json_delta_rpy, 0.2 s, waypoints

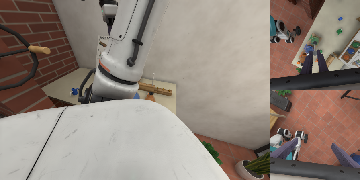R 264 -352 298, 0 0 -100, 0 -100 0, 128. L 76 565 402, 0 0 -100, -15 99 0, 17. Base. Head 79 38. Camera 87 85 532, 15 77 -62, 98 -19 0

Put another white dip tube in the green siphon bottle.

{"right": {"position": {"x": -0.3, "y": -0.1, "z": 0.0}}, "left": {"position": {"x": 0.0, "y": 0.2, "z": 0.0}, "rotation": {"roll": 0.0, "pitch": 0.1, "yaw": 0.0}, "grip": 0.06}, "base": {"forward": 0.2, "left": 0.0, "turn_left": 0.0}}
